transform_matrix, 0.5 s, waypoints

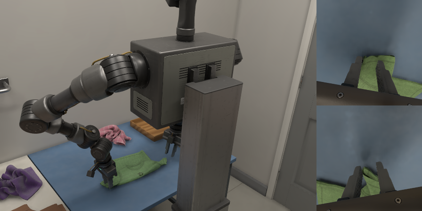R 309 -183 837, 6 17 -98, -92 -37 -12, 28. L 270 207 835, 8 -16 -98, 99 10 7, 28. Base. Camera -767 727 1755, 72 -55 -41, -59 -81 4
right matrix: 0.387 -0.920 0.057 0.309 -0.912 -0.373 0.171 -0.183 -0.137 -0.118 -0.984 0.837; gripper: 0.028
left matrix: -0.092 0.992 0.082 0.270 0.981 0.104 -0.163 0.207 -0.171 0.065 -0.983 0.835; gripper: 0.028
base: 0.000 0.000 0.000

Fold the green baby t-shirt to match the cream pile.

right matrix: 0.173 -0.984 0.039 0.313 -0.977 -0.166 0.133 -0.180 -0.124 -0.062 -0.990 0.868
left matrix: -0.119 0.991 0.053 0.278 0.984 0.125 -0.126 0.201 -0.132 0.038 -0.991 0.863
